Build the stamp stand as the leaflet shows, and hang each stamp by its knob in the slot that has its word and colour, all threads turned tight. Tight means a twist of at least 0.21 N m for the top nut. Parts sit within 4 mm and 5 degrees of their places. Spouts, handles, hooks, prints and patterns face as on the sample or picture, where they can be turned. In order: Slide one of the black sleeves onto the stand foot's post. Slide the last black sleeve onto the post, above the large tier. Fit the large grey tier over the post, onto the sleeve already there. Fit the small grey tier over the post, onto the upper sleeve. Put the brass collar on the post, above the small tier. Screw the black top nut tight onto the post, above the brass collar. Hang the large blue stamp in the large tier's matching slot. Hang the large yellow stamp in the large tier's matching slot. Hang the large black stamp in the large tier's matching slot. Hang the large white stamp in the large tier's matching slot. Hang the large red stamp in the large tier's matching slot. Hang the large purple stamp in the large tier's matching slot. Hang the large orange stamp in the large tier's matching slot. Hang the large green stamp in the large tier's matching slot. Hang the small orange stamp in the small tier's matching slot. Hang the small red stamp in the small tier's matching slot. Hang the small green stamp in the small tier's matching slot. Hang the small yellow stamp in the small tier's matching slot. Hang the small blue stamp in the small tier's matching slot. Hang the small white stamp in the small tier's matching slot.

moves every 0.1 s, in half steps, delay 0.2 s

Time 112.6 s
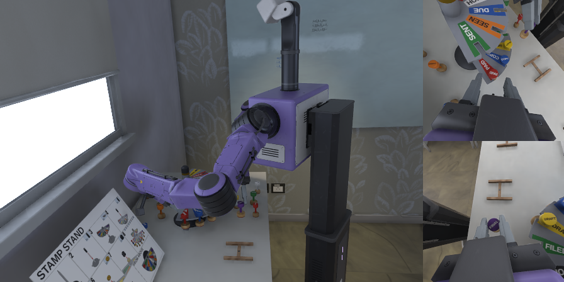C518 R518656530504576435400500494026e546589640 L459646513548579538561501421049e495595438

R462484642498518499500e588484569 L465482569493592522500e377302620
R459486637500518500500e579486555 L468514589498594519500e390340655
R448494631500522500500e569492542 L469544607502598514500e402404679
R432502632501528498500e557498531 L467564616503600510500e419462687
R413516625501536498500e535504517 L461582614506606509500
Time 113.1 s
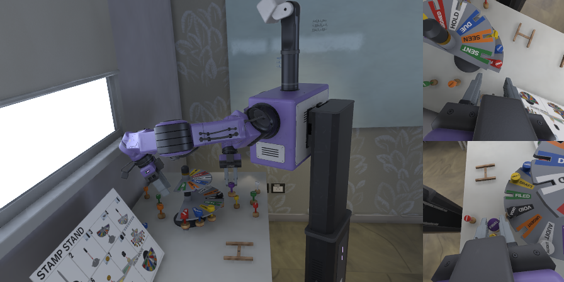C518 R511651561496575434400500506026e565584658 L450635523545589500501499400049e469559457

R396528614501544498500e516514505 L455592609508610509500
R384530590502546501500 L447594603512608511500
R375524566502544501500 L442588596514602511500e485566612
R388512538502534501500 L448568579514578511500e493562575
R414502518502524501500 L460544560512552507500e499544547
